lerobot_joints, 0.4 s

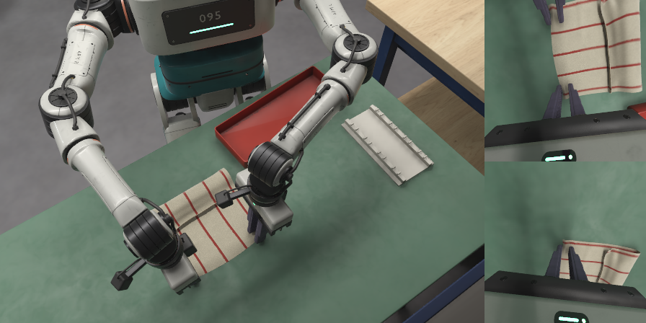R joints 97 17 -102 44 -72 87 -82, 618 -169 874, -4 11 -99, -95 -31 0, 17. L joints 93 5 -90 58 95 -85 -19, 565 -11 875, 4 -12 -99, -95 -31 0, 17. Torso joints 278. Camera 922 -88 1763, -52 9 -85, 24 97 -5
{"right_j1.pos": 97.1, "right_j2.pos": 16.9, "right_j3.pos": -101.9, "right_j4.pos": 43.9, "right_j5.pos": -71.5, "right_j6.pos": 87.4, "right_j7.pos": -82.4, "right_grip.pos": 13, "left_j1.pos": 93.2, "left_j2.pos": 5.0, "left_j3.pos": -90.0, "left_j4.pos": 58.1, "left_j5.pos": 95.1, "left_j6.pos": -84.9, "left_j7.pos": -18.7, "left_grip.pos": 13, "t1.pos": 277.9}

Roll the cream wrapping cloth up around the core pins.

{"right_j1.pos": 96.8, "right_j2.pos": 17.4, "right_j3.pos": -101.8, "right_j4.pos": 44.4, "right_j5.pos": -71.5, "right_j6.pos": 86.9, "right_j7.pos": -82.5, "right_grip.pos": 10, "left_j1.pos": 92.9, "left_j2.pos": 4.9, "left_j3.pos": -90.2, "left_j4.pos": 58.1, "left_j5.pos": 94.9, "left_j6.pos": -84.9, "left_j7.pos": -18.5, "left_grip.pos": 9, "t1.pos": 277.4}
